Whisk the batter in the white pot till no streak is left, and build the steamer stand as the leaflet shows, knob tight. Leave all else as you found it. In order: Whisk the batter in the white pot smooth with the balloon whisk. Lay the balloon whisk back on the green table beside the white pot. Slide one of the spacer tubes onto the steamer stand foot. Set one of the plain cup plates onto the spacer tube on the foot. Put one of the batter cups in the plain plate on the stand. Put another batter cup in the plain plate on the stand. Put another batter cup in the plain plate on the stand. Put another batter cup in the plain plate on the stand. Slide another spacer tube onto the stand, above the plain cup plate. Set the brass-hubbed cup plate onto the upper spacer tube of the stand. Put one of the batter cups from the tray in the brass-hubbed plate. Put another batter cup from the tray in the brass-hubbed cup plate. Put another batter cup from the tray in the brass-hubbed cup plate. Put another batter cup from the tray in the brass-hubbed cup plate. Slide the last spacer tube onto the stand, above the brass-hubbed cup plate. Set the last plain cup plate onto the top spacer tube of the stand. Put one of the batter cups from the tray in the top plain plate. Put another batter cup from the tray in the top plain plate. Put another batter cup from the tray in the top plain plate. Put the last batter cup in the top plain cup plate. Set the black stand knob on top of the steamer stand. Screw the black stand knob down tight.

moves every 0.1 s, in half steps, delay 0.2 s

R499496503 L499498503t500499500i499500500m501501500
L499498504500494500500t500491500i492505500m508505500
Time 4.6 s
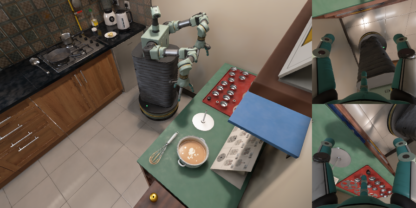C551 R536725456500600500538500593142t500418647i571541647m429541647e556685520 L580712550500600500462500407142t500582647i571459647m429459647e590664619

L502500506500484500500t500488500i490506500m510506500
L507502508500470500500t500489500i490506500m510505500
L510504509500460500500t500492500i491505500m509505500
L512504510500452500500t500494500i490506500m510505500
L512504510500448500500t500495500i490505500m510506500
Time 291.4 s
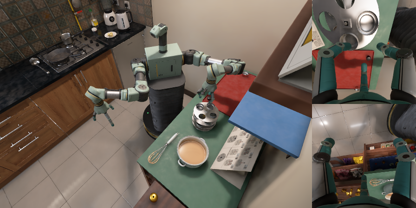C551 R401724404500600500599500517142t500418647i571541647m429541647e466685422 L582721442500600499401500515069t500543646i537479646m463479646e636688483

L616514609502470499500
L616518609500470500500
L616520609500470500500
L616522609500470500500
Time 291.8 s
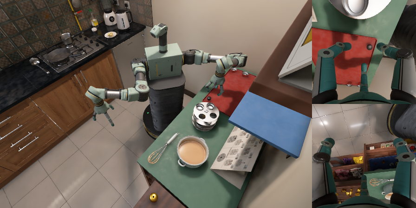C551 R401724404500600500599500517142t500418647i571541647m429541647e466685422 L600723457500600500400500499069t500543646i537479646m463479646e646691507

L616524607502472499500
L616526607502472499500
L617526606501472497500
L617528606499472498500
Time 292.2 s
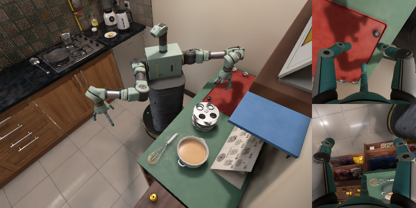C551 R402724404500600500599500517142t500418647i571541647m429541647e466685422 L617727473500600500401500484069t500543646i537479646m463479646e649695533

L616528607499472498500
L616528607499472498500
L616528607501472497500e463510616
L617528606501472497500
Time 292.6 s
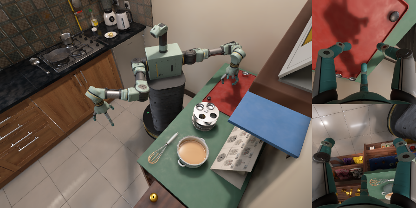C551 R402724404500600500599500517142t500418647i571541647m429541647e466685422 L635731488500600500405500470069t500543646i537479646m463479646e645697556

L615530605502472499500
L617530604500472500500
L616530607500472500500e468504565
L616530607499472498500e470506553
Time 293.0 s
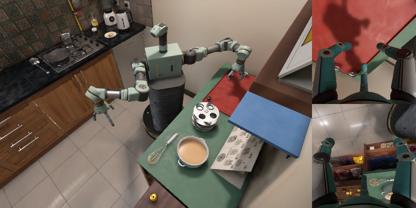C551 R402724404500600500599500517142t500418647i571541647m429541647e466685422 L653736504500600500410500457069t500543646i537479646m463479646e639698571

L616530607501472497500e476506541
L616532607501472497500e482504528
L616532607501472497500e491502516
L616532607501472497500e498500505
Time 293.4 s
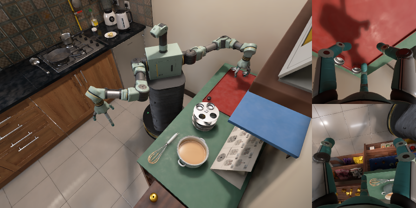C551 R402724404500600500599500517142t500418647i571541647m429541647e466685422 L670741519500600500417499444069t500543646i537479646m463479646e635699578

L614530603499474498500e504502494
L603528595499476498500e509502484
L587524581499480498500e514502480
L558516555501486497500e512502481
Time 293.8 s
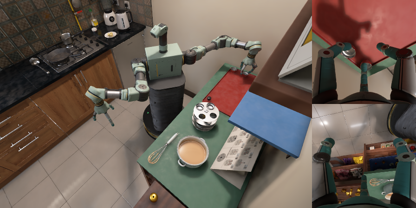C551 R402724404500600500599500517142t500418647i571541647m429541647e466685422 L688746534500600500426499433069t500543646i537479646m463479646e635699579

L533506533
hold
hold
hold
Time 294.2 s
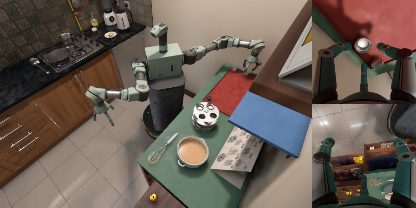C551 R402724404500600500599500517142t500418647i571541647m429541647e466685422 L697749543500600500431500428069t500543646i537479646m463479646e636699577

hold
hold
hold
hold
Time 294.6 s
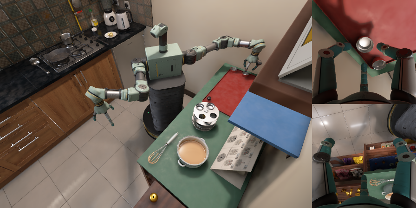C551 R402724404500600500599500517142t500418647i571541647m429541647e466685422 L697749543501600500431500427069t500543646i537479646m463479646e636699577

L496496499
hold
hold
hold
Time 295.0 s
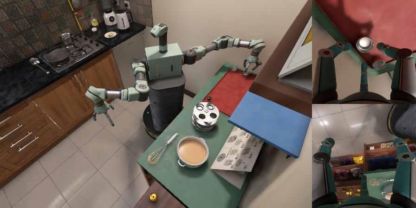C551 R402724404500600500599500517142t500418647i571541647m429541647e466685422 L697749543501600500431501427069t500543646i537479646m463479646e636699577

hold
L496528501
L496556501499502503500
L496574501
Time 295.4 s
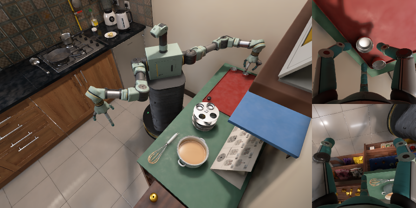C551 R402724404500600500599500517142t500418647i571541647m429541647e466685422 L697749543501600500431501427069t500543646i537479646m463479646e636699577

L496570501e497538499
L496548501e499530498
L496526501
hold
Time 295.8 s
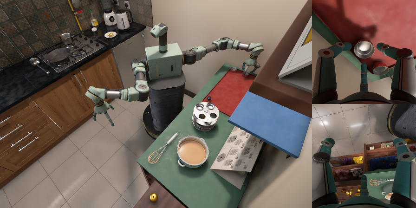C551 R402724404500600500599500517142t500418647i571541647m429541647e466685422 L697759543499600500431499428069t500543646i537479646m463479646e636704577

Lt500497500i497502500m503502500
Lt500496500i496502500m504502500
L498498501t500496500
Lt500496500i496502500m504502500
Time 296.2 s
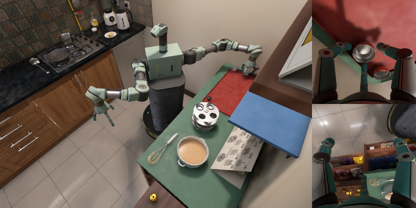C551 R402724404500600500599500517142t500418647i571541647m429541647e466685422 L697762543499600500431499428066t500541646i536479646m464480646e635706577

Lt500496500i496502500m504502500
Lt500496500i496502500m504502500
Lt500498500
Lt500492498i489507497m511506497
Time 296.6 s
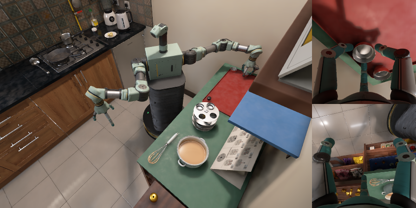C551 R402724404500600500599500517142t500418647i571541647m429541647e466685422 L697762543499600500431499428056t500536646i531482646m469482646e635706577

L498492501t500485495i480512492m520511492
L498474501t500484495i480512492m520511492
L496452501t500487496i482510493m517510493
L492424496t500489497i484509495m515508495
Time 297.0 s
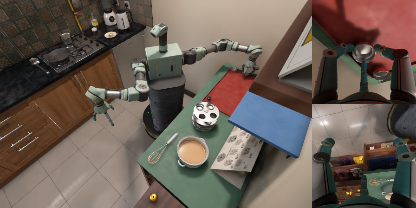C551 R402724404500600500599500517142t500418647i571541647m429541647e466685422 L697762543499600500431499428052t500534646i530483646m471483646e635705577

L483404487i485508495m514508495e504456499
L461402463500498500500t500490498i486507496m513507496e499464498
L436412436500496500500t500491498i487507496m512507496
L415426414500494500500
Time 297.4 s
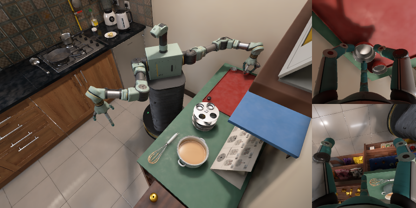C551 R402724404500600500599500517142t500418647i571541647m429541647e466685422 L696751542500600500431499428052t500535646i530483646m471483646e635700578

L403438403500492500500i488507496m511506496
L397444397500492500500t500491498m511506497
L396448395500492500500t500492498i489506497
L393450394500492500500m510506497e519480465
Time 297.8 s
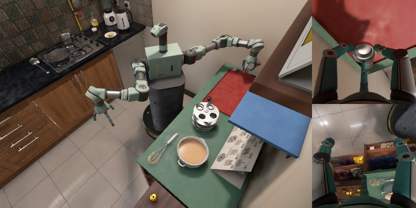C551 R402724404500600500599500517142t500418647i571541647m429541647e466685422 L684740530500600500433500426052t500535646i530483646m471484646e635697578

L393452392500492500500e524478455
L393454392500492500500m510505497e528478443
L391456393499492503500i490506497e531478433
L393458392499492503500e535488421
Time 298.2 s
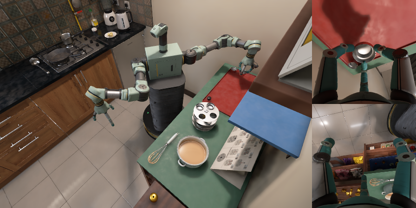C551 R402724404500600500599500517142t500418647i571541647m429541647e466685422 L669733514501600500436500423053t500535646i530483646m470484646e638694573

L390458391499492503500e539498407
L392458390e541506389
L392460390500494500500e540512375
L390460391500494500500e536516359
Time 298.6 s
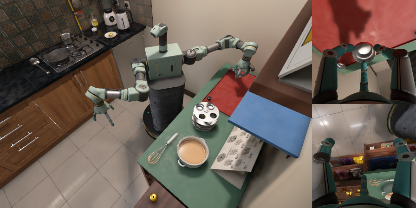C551 R402724404500600500599500517142t500418647i571541647m429541647e466685422 L653727497500600500439500421053t500535646i530483646m471483646e644693560

L393462394500492500500
L405468409
L421472424498494501500
L434476437
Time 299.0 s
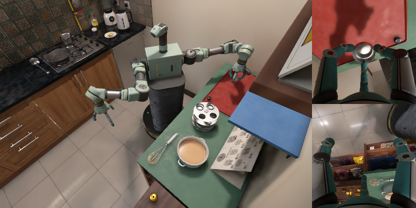C551 R402724404500600500599500517142t500418647i571541647m429541647e466685422 L638722481500600501442501419053t500535646i530483646m471483646e648695540

L441478443498496501500
L430476432498496501500
L416474416500494500500e487466383
L402472400500494500500e479458367
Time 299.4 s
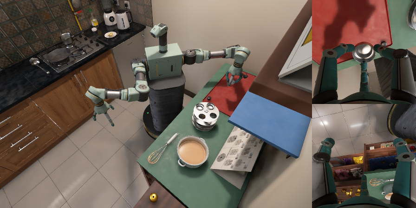C551 R402724404500600500599500517142t500418647i571541647m429541647e466685422 L628719471500600500444500417053t500535646i530483646m471483646e649694526

L395470392500492500500e470452360
L390472391e459448359
L388474392498492501500e453452364
L388480392498492501500e443452367
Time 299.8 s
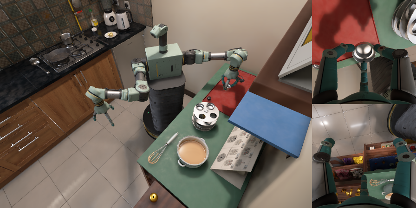C551 R402724404500600500599500517142t500418647i571541647m429541647e466685422 L614715456500600500446500416053t500535646i530483646m471483646e646688507

L389484389498492501500e433452369
L389492387500492500500e427466371
L389498387500492500500e419478370
L389506389498492501500e413496372
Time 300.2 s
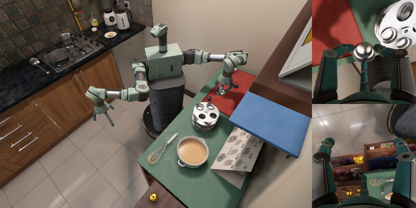C551 R402724404500600500599500517142t500418647i571541647m429541647e466685422 L598713439500600500450500414053t500535646i530483646m471483646e637680488

L389514389498492501500
L390524391498494501500
L393534394498494501500
L410544411
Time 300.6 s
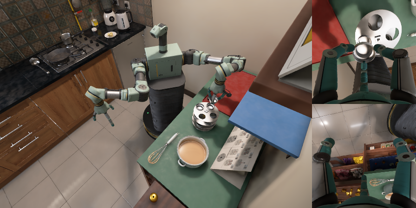C551 R401725404500600500599500517142t500418647i571541647m429541647e466685422 L582714422500600500453500412053t500535646i530483646m471483646e624680469

L430548432498496501500
L457538458
L478524480
hold
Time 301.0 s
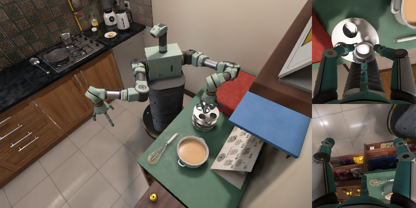C551 R401725404500600500599500517142t500418647i571541647m429541647e466685422 L569720409500600500455500411053t500535646i530483646m471483646e613683458

hold
hold
L499498503
hold
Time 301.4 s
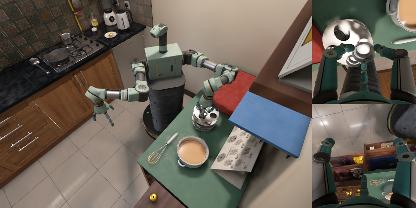C551 R401724404500600500599500517142t500418647i571541647m429541647e466685422 L567723407499600500456500410053t500535646i530483646m471483646e612685457

L499504504
L498512507
L498524507
L498530507
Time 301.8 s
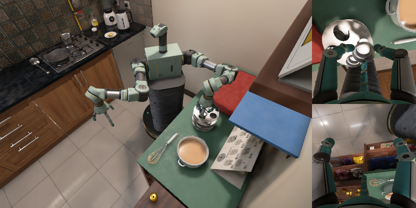C551 R401725404500600500599500517142t500418647i571541647m429541647e466685422 L567723407499600500456499410053t500535646i530483646m471483646e612685457

L498536505
L499536504
L499534504
L501528502
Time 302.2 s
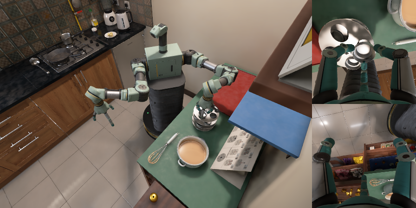C551 R401725404500600500599500517142t500418647i571541647m429541647e466685422 L566728407499600500456499410053t500535646i530483646m471483646e613689457

L501520502
hold
hold
hold
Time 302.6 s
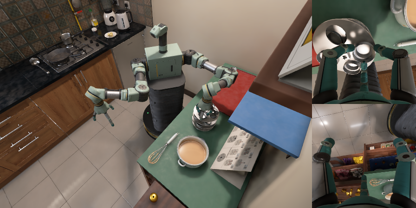C551 R401725404500600500599500517142t500418647i571541647m429541647e466685422 L567732407499600500456499410053t500535646i530483646m471483646e613692457

hold
hold
hold
L499498504
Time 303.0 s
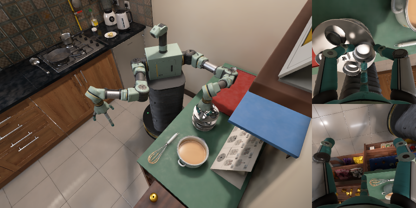C551 R401725404500600500599500517142t500418647i571541647m429541647e466685422 L567733407499600500456499410053t500535646i530483646m471483646e613692457

hold
hold
L501498504
hold
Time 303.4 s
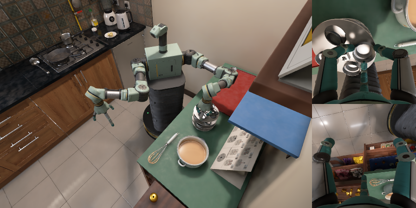C551 R401725404500600500599500517142t500418647i571541647m429541647e466685422 L566733408499600500456499410053t500535646i530483646m471483646e614692457

Li490505497m509506498
hold
hold
Lt500496499i494503499m505503499
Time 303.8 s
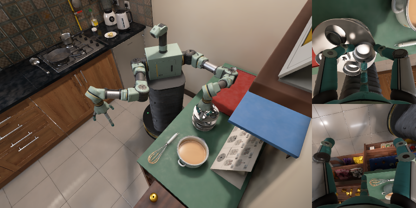C551 R401725404500600500599500517142t500418647i571541647m429541647e466685422 L567733408499600500456499410053t500535646i530483646m470483646e614692458

Lt500499500i500501500m501500500
Lt500501500i501500500m499499500
Lt500503500i502499500m498499500
Lt500503500i503499500m497498500
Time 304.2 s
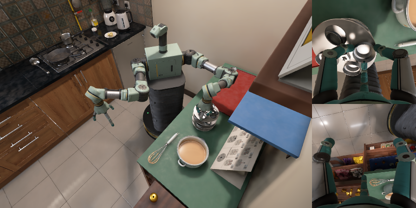C551 R401725404500600500599500517142t500418647i571541647m429541647e466685422 L567733408499600500456499410055t500536646i530482647m469483647e614692458

Li502499500
Li502499500
Lt500501500
L499492503i501499500m499499500
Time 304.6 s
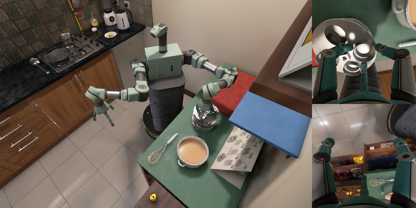C551 R401725404500600500599500517142t500418647i571541647m429541647e466685422 L567733408499600500456499410060t500539646i533481647m467481647e614692458

L499482503t500501500
L502462506500498500500t500504500i503498500m497498500
L507440514
L524428536500496500500e518460521
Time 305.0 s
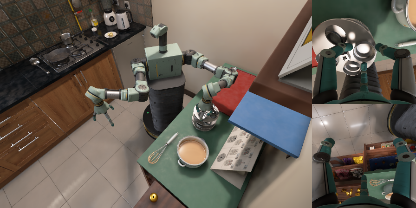C551 R401725404500600500599500517142t500418647i571541647m429541647e466685422 L567732408499600500456499410063t500540646i534480647m466480647e614691458

L547436570500494500500e545474543
L569456602500492500500e575486573
L585476622502490499500e590502591
L591488633502490499500i501500500
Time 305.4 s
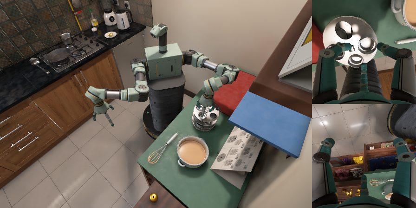C551 R401725404500600500599500517142t500418647i571541647m429541647e466685422 L570723413499600500457499410068t500543646i536479647m463479647e619686463

L592496635502490499500
L592504635502490499500
L592510635500490500500
L590514635502490499500
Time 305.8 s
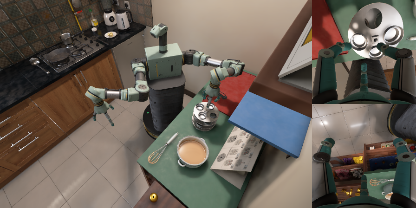C551 R401724404500600500599500517142t500418647i571541647m429541647e466685422 L584721432500600500462500407069t500543646i537479646m463479647e633687480

L590516635502492499500
L589518634502492499500
L591520633502492499500
L589524634502490499500
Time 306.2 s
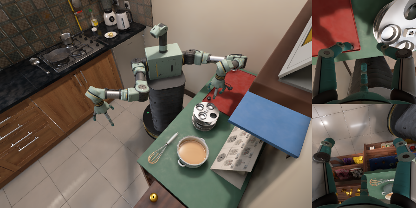C551 R401724404500600500599500517142t500418647i571541647m429541647e466685422 L597723452500600500467500406069t500543646i537479646m463479647e644690502

L589524634502490499500
L588526632500492500500
L588526632500492500500
L588526632499492498500
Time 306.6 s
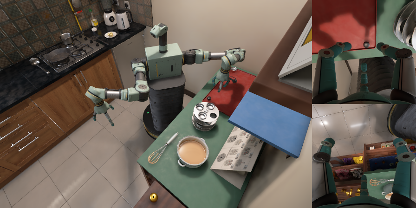C551 R402724404500600500599500517142t500418647i571541647m429541647e466685422 L611727471500600500471500404069t500543646i537479646m463479647e649694528

L588526632501492497500
L587526632501492497500
L587526632502492499500
L587528632502490499500e435508654
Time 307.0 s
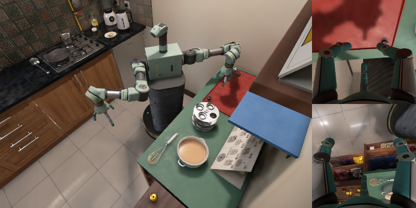C551 R402724404500600500599500517142t500418647i571541647m429541647e466685422 L625731490500600500475500403069t500543646i537479646m463479647e645697556

L588528632e428506641
L589528634501490497500
L589528634499492498500
L589528634499490498500
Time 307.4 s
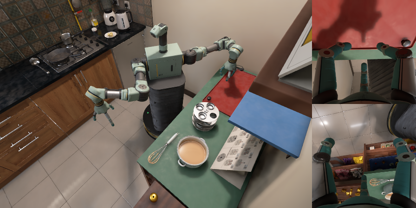C551 R402724404500600500599500517142t500418647i571541647m429541647e466685422 L638736509500600500479500402069t500543646i537479646m463479647e635699579

L588528632499492498500e430498583
L588528632501492497500e437494568
L588528632501492497500e447498553
L587528632502492499500e453494545
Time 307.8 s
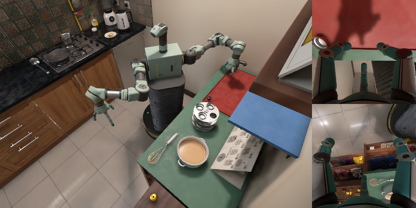C551 R402724404500600500599500517142t500418647i571541647m429541647e466685422 L652740529500600500484499401069t500543646i537479646m463479647e623698593

L587530634502490499500e465494532
L583528627e476500522
L576524615501492497500e482500515
L559518591
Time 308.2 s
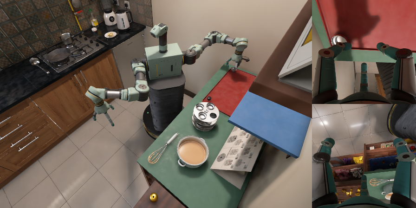C551 R402724404500600500599500517142t500418647i571541647m429541647e466685422 L665745548500600500488500401069t500543646i537479646m463479647e617697599

L536512559
hold
hold
hold
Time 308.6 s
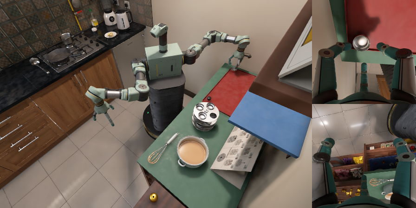C551 R402724404500600500599500517142t500418647i571541647m429541647e466685422 L674748561500600500491500400069t500543646i537479646m463479647e616697600

hold
hold
hold
hold
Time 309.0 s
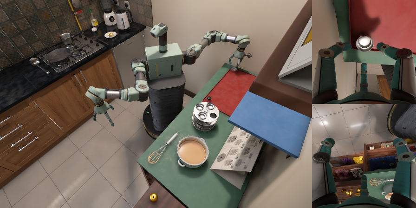C551 R402724404500600500599500517142t500418647i571541647m429541647e466685422 L675749562501600500491501400069t500543646i537479646m463479647e616697600

L496496499
hold
hold
hold
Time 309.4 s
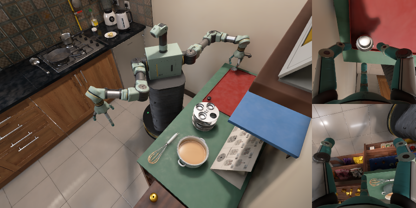C551 R402724404500600500599500517142t500418647i571541647m429541647e466685422 L675749562501600500491501400069t500543646i537479646m463479647e616697600

hold
L501528497498496501500
L505556496499492503500
L505576496
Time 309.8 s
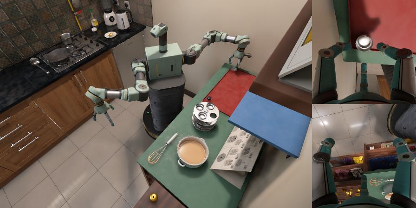C551 R402724404500600500599500517142t500418647i571541647m429541647e466685422 L674749562501600500491501400069t500543646i537479646m463479647e616698600

L503574497e504548494
L500552500e502542495
Le499528498
hold
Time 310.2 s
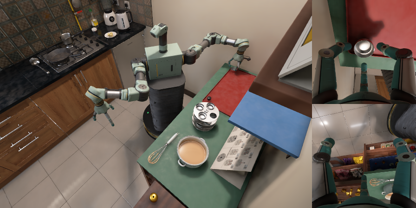C551 R402724404500600500599500517142t500418647i571541647m429541647e466685422 L675759561499600500494500400069t500543646i537479646m463479647e617704599

Lt500496500i496502500m504502500
L498498501t500495500m505502500
Lt500495500i496502500m505502500
Lt500495500i496502500m505503500
